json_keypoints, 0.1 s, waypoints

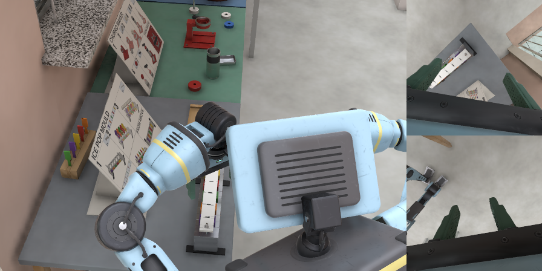R 416 -268 193, 1 0 -100, 79 -62 1, 54. L 426 71 364, 0 0 -100, 0 100 0, 110. Base. Camera -281 541 1316, 62 -39 -68, -51 -86 2
{"right": {"points": [415.4, -267.5, 312.8, 387.1, -245.4, 192.5, 445.1, -290.7, 193.0]}, "left": {"points": [426.2, 70.6, 484.3, 426.1, 135.7, 364.3, 426.1, 5.7, 364.2]}, "base": [0.0, 0.0, 0.000]}

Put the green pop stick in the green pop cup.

{"right": {"points": [416.3, -268.8, 311.9, 387.6, -245.6, 191.9, 445.5, -290.9, 191.8]}, "left": {"points": [426.4, 70.6, 484.1, 426.4, 135.6, 364.0, 426.4, 5.6, 364.1]}, "base": [10.9, 48.7, -0.126]}
